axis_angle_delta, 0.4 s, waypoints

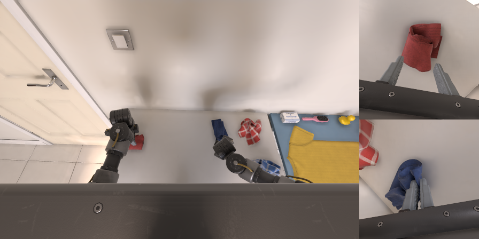R 423 -238 797, 39 -24 -89, -76 46 -46, 6. L 452 243 847, 0 0 -100, 98 17 0, 60. Base. Head 0 60. Camera 117 -1 1618, 50 0 -87, 0 -100 0

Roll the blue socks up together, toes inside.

right position: -0.4 -0.3 0.8; rotation: 0.40 0.83 0.38 13.4; gripper: 0.5
left position: 0.0 0.0 0.0
base: 0.0 0.0 0.0
